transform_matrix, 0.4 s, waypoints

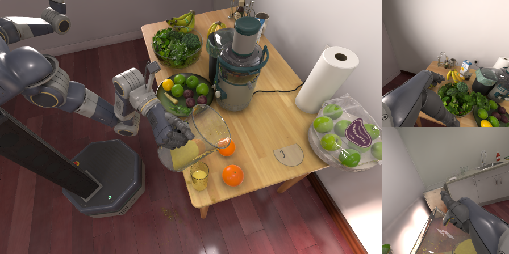R 227 -647 339, 43 -75 -50, -80 -57 17, 0, tips 65 96 79, 22 43 62, 5 46 59, -12 43 56, -29 46 55. L 614 60 400, -3 -69 -73, -100 8 -4, 96, tips 15 12 123, 21 -106 124, 4 -106 125, -13 -107 122, -28 -104 102. Camera 17 -818 824, 40 35 -85, 62 -79 -4
right matrix: 0.414 -0.803 0.428 0.227 -0.327 -0.570 -0.754 -0.647 0.850 0.171 -0.499 0.339; gripper: 0.000; thumb: 0.065 0.096 0.079; index: 0.022 0.043 0.062; middle: 0.005 0.046 0.059; ring: -0.012 0.043 0.056; little: -0.029 0.046 0.055
left matrix: -0.088 -0.996 -0.028 0.614 -0.721 0.083 -0.687 0.060 0.687 -0.040 -0.726 0.400; gripper: 0.096; thumb: 0.015 0.012 0.123; index: 0.021 -0.106 0.124; middle: 0.004 -0.106 0.125; ring: -0.013 -0.107 0.122; little: -0.028 -0.104 0.102

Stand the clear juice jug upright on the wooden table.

right matrix: 0.258 -0.796 0.548 0.316 -0.190 -0.598 -0.779 -0.675 0.947 0.097 -0.305 0.363; thumb: 0.064 0.096 0.080; index: 0.023 0.045 0.060; middle: 0.005 0.048 0.057; ring: -0.012 0.046 0.054; little: -0.030 0.047 0.054
left matrix: -0.088 -0.996 -0.029 0.614 -0.722 0.084 -0.687 0.060 0.687 -0.040 -0.726 0.400
